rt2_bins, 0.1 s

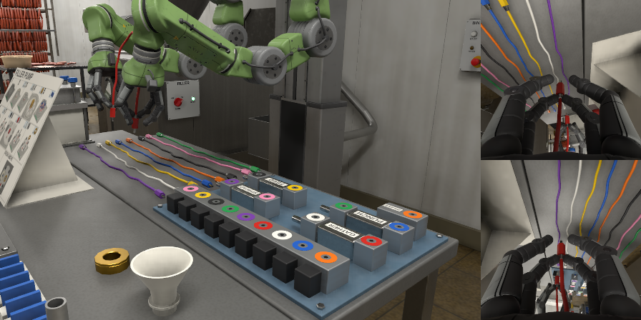R 515 -105 166, 7 37 -93, -98 -15 -13, 22, tips 18 -19 147, 18 19 147, -18 10 146, -18 -9 146. L 505 106 167, 8 -37 -93, 99 -11 13, 23, tips 18 20 146, 18 -19 147, -18 -10 147, -18 9 146. Base. Camera 815 1088 355, -50 -82 -29, -85 52 0

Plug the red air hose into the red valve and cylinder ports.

0 128 128 133 128 128 128 210 128 128 128 128 128 128 128 128 128 128 128 128 128 128 133 128 128 128 209 128 128 128 128 128 128 128 128 128 128 128 128 128 128 128
